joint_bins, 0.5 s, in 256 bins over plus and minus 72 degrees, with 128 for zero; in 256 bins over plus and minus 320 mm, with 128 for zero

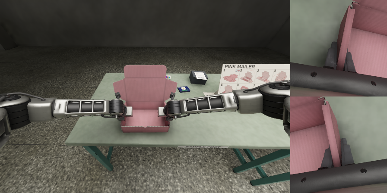R joints 79 31 -114 99 -140 58 -89, 499 -123 26, 50 0 -86, 0 -100 0, 11. L joints 70 34 -102 99 -142 64 -96, 498 122 27, 50 0 -87, 0 -100 0, 9. Torso joints 449. Base. Head 0 43. Camera 120 0 527, 73 0 -68, 0 -100 0

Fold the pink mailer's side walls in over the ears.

128 123 126 125 129 133 127 49 128 128 128 128 128 128 128 1 128 128 128 128 128 128
